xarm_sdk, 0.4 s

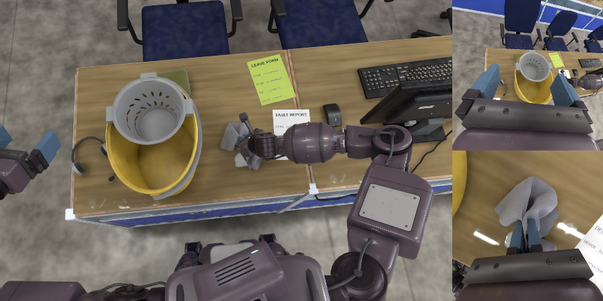R 590 -80 826, 42 30 -86, 59 -81 1, 7. L 462 382 1352, 85 -26 -46, -24 -96 10, 94. Camera 235 33 1902, 29 -4 -96, -11 -99 1
right.set_servo_cartesian([589.5, -80.2, 826.5, 179.6, -30.9, 36.2])
right.set_gripper_position(65)
left.set_servo_cartesian([461.6, 382.0, 1352.2, 167.9, -61.9, -3.4])
left.set_gripper_position(850)

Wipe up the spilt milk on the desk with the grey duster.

right.set_servo_cartesian([585.6, -80.3, 787.2, 179.8, -30.8, 36.3])
right.set_gripper_position(70)
left.set_servo_cartesian([461.7, 382.2, 1352.4, 167.8, -61.9, -3.4])
